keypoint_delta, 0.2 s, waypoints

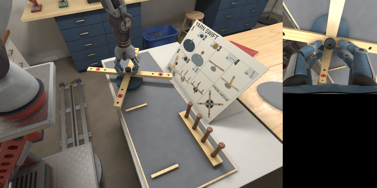R -90 511 611, 0 100 0, 100 0 3, 43, tips 19 -30 147, 18 30 147, -18 29 146, -18 -29 147. Base. Camera 608, -3 75 66, 100 4 0

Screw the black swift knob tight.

R509500503506500465493500534t500499500i500500500m500500500r500500500 B500500500
